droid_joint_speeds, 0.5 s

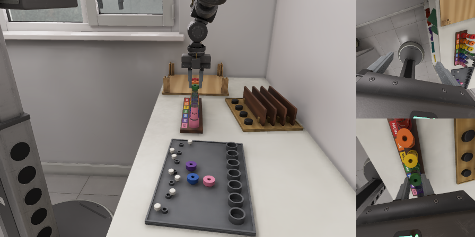R joints 60 57 -85 95 -71 -17 96, 445 -425 135, 0 0 -100, 47 -88 0, 29. L joints 133 -8 -134 106 -32 29 -157, 457 10 418, 0 0 -100, 0 -100 0, 110. Torso joints 908. Camera -478 -911 473, 77 47 -42, 52 -85 0

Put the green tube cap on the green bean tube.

[-0.07, -0.04, 0.01, -0.10, 0.07, -0.02, -0.08, 1.00, -0.01, -0.01, 0.00, -0.01, 0.00, 0.00, 0.00, 0.00, 0.001]
